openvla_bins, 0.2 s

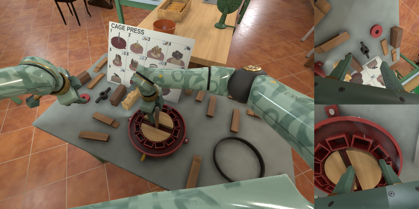R -6 45 624, 16 63 76, 39 -75 54, 57. L -298 -47 545, -6 9 99, -44 -89 5, 65. Base. Camera 592, 0 -58 -82

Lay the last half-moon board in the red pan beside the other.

129 129 128 128 128 128 155 128 128 128 128 128 128 130 128 128 128
